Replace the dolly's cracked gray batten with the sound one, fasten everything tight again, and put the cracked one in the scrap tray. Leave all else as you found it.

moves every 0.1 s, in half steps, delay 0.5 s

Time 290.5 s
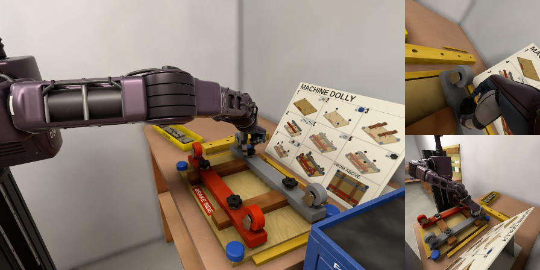C524 R529589414500600500561500580023t513513604i513562605m505537562r492534555l482533550e480524343

R498498501500512500500m500500497l500500498
R498498501500532500500t501523494i503479493m500500497r500500498l501500498
R496498501499548498500r500500498
R496498501499556498500t503523494m500500497r500500498l500500498
R498498501500556500500
R500498500500558500500t507522494m500500498r500500498l500500498
R498498501500558500500e494490533
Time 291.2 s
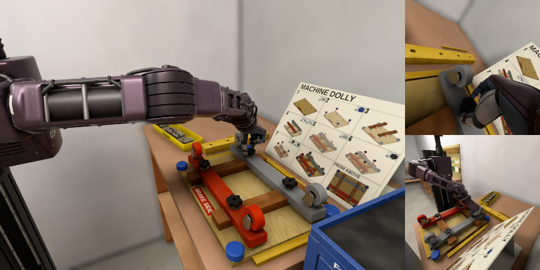C524 R529589414499600500564500577019t513516604i513559605m506537558r492533552l482533547e480524343

R498498501500558500500t508522494m500501498r500501498l500501498
R498498501500548500500
R496498500500536500500
R496498500500524500500t509522494r500501499l500501499
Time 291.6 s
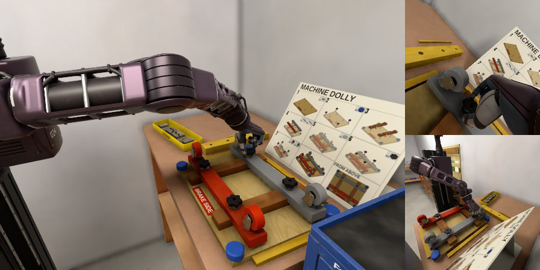C524 R529589415500600500586500550018t509517604i513559605m506537555r492533550l482533545e480519347

R496498500500520500500
R496498500500520500500t511522494
R496498501500496500500
Rt512522494r499501500
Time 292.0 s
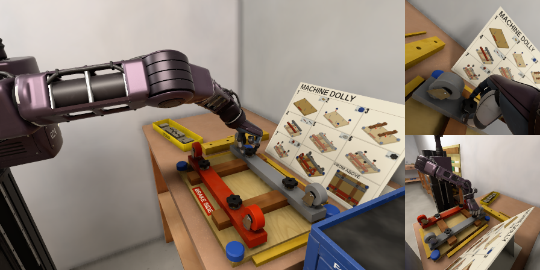C524 R529589415500600500598500519019t508517604i514559605m506538553r492534548l482534543e479518353

hold
R496498501
R496498501
Rt507515497i501486496
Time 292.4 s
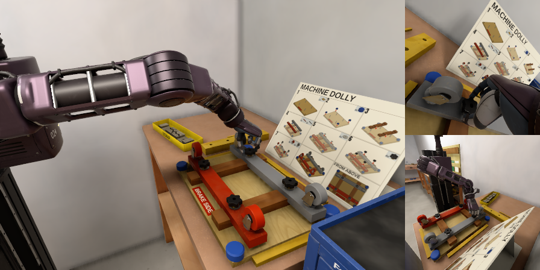C524 R529589414500600500600500507018t508517604i514559605m506538553r492535547l482535542e478519355

R496496501t502503500i500497500
Rt500498500i500501500
R496494501t501496500i500503500
R498488501t501493500i500506500m500500501r500500501l500500501
R498474501t501486500i499517500m500499504l500499503
R496456500t501489500i499514500m500498506r500498505l501497503
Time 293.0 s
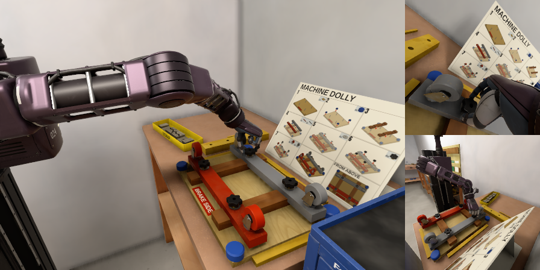C524 R529589414500600500599500513019t510517604i514559605m506538553r491536547l482535542e479519354

R493434499t501493500i499508500m500499506r500499503l500499503
R485412495t501498500m500500505l501498503e494442481
R470402490r500500502e491430473
R455400485t501500500l501499502e488426464
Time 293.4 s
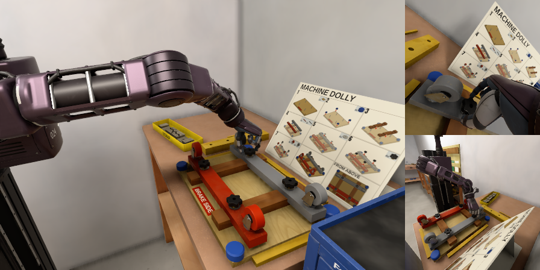C524 R529589415500600500599500513024t510514604i514562605m506538553r491536547l482535542e479518354

R444410479
R442426478m500500501r500500502
R452448482l500500501
R465468488r500500502
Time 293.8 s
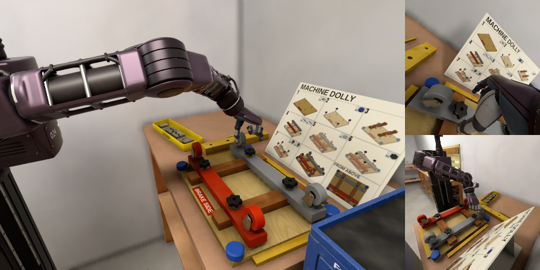C524 R528580414500600500599500512042t511502604i513577606m506536560r491534551l482533546e478512351

R481484497l500501501
hold
hold
hold
